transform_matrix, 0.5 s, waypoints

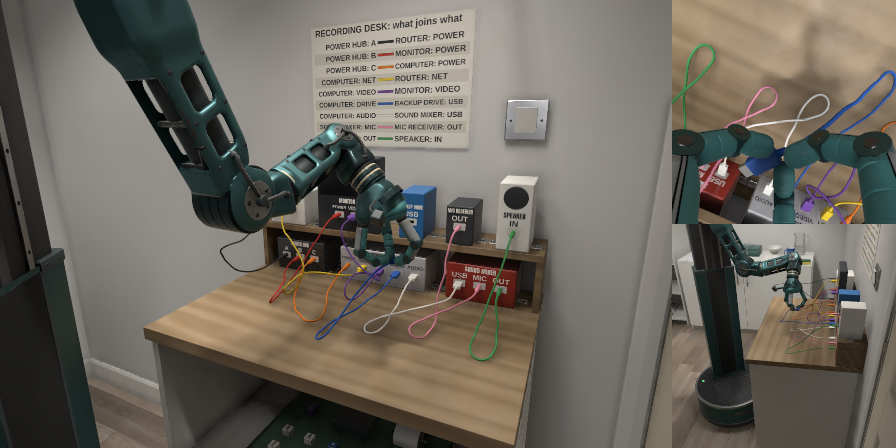R 421 277 144, 18 1 -98, -73 67 -13, 13, tips 0 -19 137, 8 5 131, -15 8 137. Base. Camera 261 -478 430, 8 96 -26, 100 -8 -2
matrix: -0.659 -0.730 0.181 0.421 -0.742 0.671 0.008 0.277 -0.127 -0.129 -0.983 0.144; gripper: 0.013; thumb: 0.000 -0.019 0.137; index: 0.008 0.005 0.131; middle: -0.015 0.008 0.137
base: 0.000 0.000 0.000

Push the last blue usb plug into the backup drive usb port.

matrix: -0.167 -0.982 0.092 0.448 -0.982 0.174 0.079 0.380 -0.094 -0.077 -0.993 0.175; gripper: 0.000; thumb: 0.000 -0.011 0.133; index: 0.008 0.004 0.131; middle: -0.005 0.002 0.130
